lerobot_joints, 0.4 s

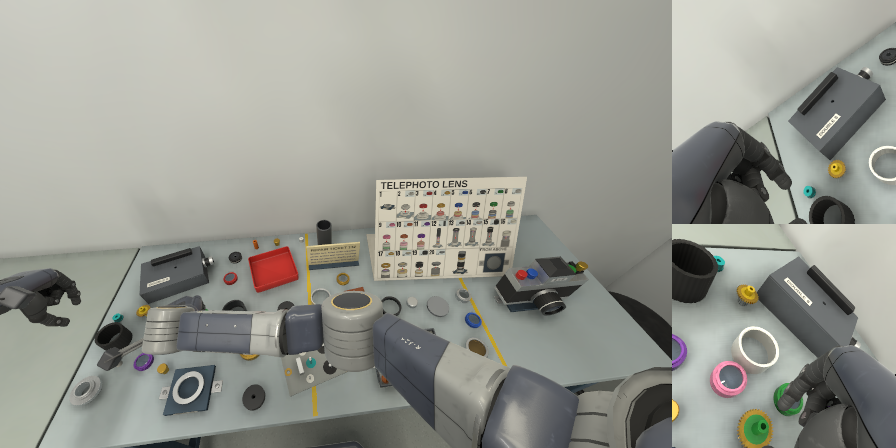R joints -41 60 -66 40 21 -60 61, 425 309 59, -1 -1 -100, 88 47 -1, 20, tips 15 22 124, 15 71 125, 7 43 74, -10 40 66, -22 39 60. L joints 100 92 -100 99 88 -43 3, 422 482 210, 0 -1 -100, -100 -6 0, 16, tips 15 -25 124, 16 -68 126, 6 -44 74, -10 -40 66, -21 -39 59. Torso joints 688. Base. Camera 114 -4 702, 70 -8 -71, -11 -99 0
{"right_j1.pos": -41.3, "right_j2.pos": 60.3, "right_j3.pos": -66.0, "right_j4.pos": 40.2, "right_j5.pos": 21.5, "right_j6.pos": -59.9, "right_j7.pos": 60.7, "right_grip.pos": 20, "right_thumb_x.pos": 15.1, "right_thumb_y.pos": 22.4, "right_thumb_z.pos": 124.0, "right_index_x.pos": 15.5, "right_index_y.pos": 71.1, "right_index_z.pos": 125.1, "right_middle_x.pos": 6.5, "right_middle_y.pos": 43.1, "right_middle_z.pos": 74.2, "right_ring_x.pos": -9.7, "right_ring_y.pos": 39.9, "right_ring_z.pos": 65.9, "right_little_x.pos": -21.5, "right_little_y.pos": 38.6, "right_little_z.pos": 59.8, "left_j1.pos": 99.7, "left_j2.pos": 91.8, "left_j3.pos": -99.6, "left_j4.pos": 98.8, "left_j5.pos": 88.4, "left_j6.pos": -43.2, "left_j7.pos": 3.4, "left_grip.pos": 16, "left_thumb_x.pos": 14.8, "left_thumb_y.pos": -25.2, "left_thumb_z.pos": 124.4, "left_index_x.pos": 15.6, "left_index_y.pos": -68.4, "left_index_z.pos": 125.8, "left_middle_x.pos": 6.2, "left_middle_y.pos": -43.7, "left_middle_z.pos": 74.0, "left_ring_x.pos": -10.0, "left_ring_y.pos": -40.4, "left_ring_z.pos": 65.8, "left_little_x.pos": -21.1, "left_little_y.pos": -39.4, "left_little_z.pos": 59.1, "t1.pos": 687.8, "forward.pos": 0.0, "left.pos": 0.0, "turn_left.pos": 0.0}

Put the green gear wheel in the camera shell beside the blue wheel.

{"right_j1.pos": -43.2, "right_j2.pos": 60.6, "right_j3.pos": -65.6, "right_j4.pos": 36.9, "right_j5.pos": 21.6, "right_j6.pos": -57.7, "right_j7.pos": 60.7, "right_grip.pos": 21, "right_thumb_x.pos": 15.2, "right_thumb_y.pos": 22.2, "right_thumb_z.pos": 124.1, "right_index_x.pos": 15.4, "right_index_y.pos": 71.2, "right_index_z.pos": 125.1, "right_middle_x.pos": 6.5, "right_middle_y.pos": 43.1, "right_middle_z.pos": 73.7, "right_ring_x.pos": -9.8, "right_ring_y.pos": 39.9, "right_ring_z.pos": 65.5, "right_little_x.pos": -21.3, "right_little_y.pos": 38.5, "right_little_z.pos": 59.7, "left_j1.pos": 99.6, "left_j2.pos": 91.9, "left_j3.pos": -99.7, "left_j4.pos": 98.9, "left_j5.pos": 88.2, "left_j6.pos": -43.1, "left_j7.pos": 3.7, "left_grip.pos": 16, "left_thumb_x.pos": 14.7, "left_thumb_y.pos": -25.3, "left_thumb_z.pos": 124.4, "left_index_x.pos": 15.5, "left_index_y.pos": -68.1, "left_index_z.pos": 125.8, "left_middle_x.pos": 6.6, "left_middle_y.pos": -43.7, "left_middle_z.pos": 74.2, "left_ring_x.pos": -9.8, "left_ring_y.pos": -40.1, "left_ring_z.pos": 65.0, "left_little_x.pos": -21.7, "left_little_y.pos": -39.4, "left_little_z.pos": 59.1, "t1.pos": 687.8, "forward.pos": 0.1, "left.pos": -0.1, "turn_left.pos": 0.0}
